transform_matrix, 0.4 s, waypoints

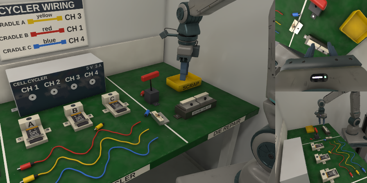R 464 74 136, 0 0 -100, 83 -56 0, 44. Camera -254 433 489, 85 -21 -47, -25 -97 -2
matrix: 0.558 0.830 0.005 0.464 0.830 -0.558 0.001 0.074 0.004 0.003 -1.000 0.136; gripper: 0.044

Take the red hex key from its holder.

matrix: -0.094 0.996 0.002 0.511 0.996 0.094 0.001 0.154 0.001 0.002 -1.000 0.172
